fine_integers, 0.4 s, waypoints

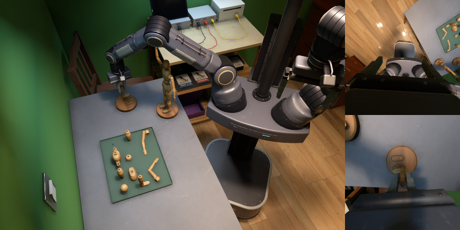R 132 -691 99, 0 0 -100, 75 -67 0, 20. L 371 71 547, 0 0 -100, 0 -100 0, 110. Base. Camera 971 -83 1088, -60 -23 -77, -35 94 -1
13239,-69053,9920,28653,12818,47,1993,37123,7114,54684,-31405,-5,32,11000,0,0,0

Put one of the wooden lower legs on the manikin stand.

13278,-68998,9700,28646,12814,36,0,37111,7121,54690,-31415,-2,12,11000,-23,-4,0
